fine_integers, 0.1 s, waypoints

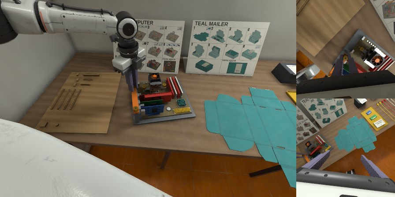R 369 -219 389, 42 3 -91, -34 -92 -19, 128. L 489 256 123, 0 0 -100, 97 -23 0, 18. Base. Camera 140 31 530, 59 26 -77, 40 -92 0
36857,-21897,38933,-29058,5778,-6376,12800,48879,25605,12275,-24555,-19516,8,1809,0,0,0

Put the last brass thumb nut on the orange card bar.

36868,-21926,38926,-29061,5777,-6372,12800,48879,25606,12126,-25466,-18316,8,1245,12,-1,-1
